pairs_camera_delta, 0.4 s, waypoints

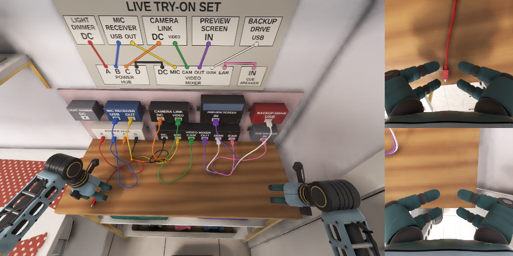R 317 230 578, 1 36 93, 100 2 -1, 26, tips 19 -21 110, 19 21 109, -19 21 109, -19 -21 109. L -367 259 640, 0 67 74, 99 12 -11, 27, tips 19 22 109, 19 -22 109, -19 -22 109, -19 22 109. Base. Head 0 49. Camera 671, 0 -66 -75

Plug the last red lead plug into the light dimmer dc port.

R: position x=+0 y=+0 z=+0 rotation rx=+0.0 ry=-0.1 rz=+0.1 grip=+1 thumb thumb_x=+0 thumb_y=+0 thumb_z=+0 index index_x=+0 index_y=+0 index_z=+0 middle middle_x=+0 middle_y=+0 middle_z=+0 ring ring_x=+0 ring_y=+0 ring_z=+0 | L: position x=-4 y=+2 z=+10 rotation rx=-0.5 ry=+1.6 rz=+2.6 grip=+1 thumb thumb_x=+0 thumb_y=+0 thumb_z=+0 index index_x=+0 index_y=-1 index_z=+0 middle middle_x=+0 middle_y=+0 middle_z=+0 ring ring_x=+0 ring_y=+0 ring_z=+0 | base forward=+0 left=+0 turn_left=+0.0
